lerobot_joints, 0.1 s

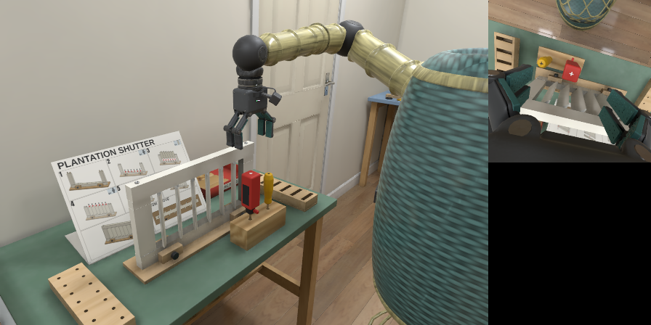R joints 114 42 81 125 109 87 -87, 555 -76 322, -1 -2 -100, 20 98 -2, 112. Torso joints 627. Base. Camera 113 673 623, 48 -78 -39, -85 -53 0
{"j1.pos": 113.6, "j2.pos": 41.6, "j3.pos": 81.3, "j4.pos": 125.0, "j5.pos": 108.9, "j6.pos": 87.3, "j7.pos": -86.9, "grip.pos": 100, "t1.pos": 627.1, "forward.pos": 0.0, "left.pos": 0.0, "turn_left.pos": 0.0}

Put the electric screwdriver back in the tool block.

{"done": true}
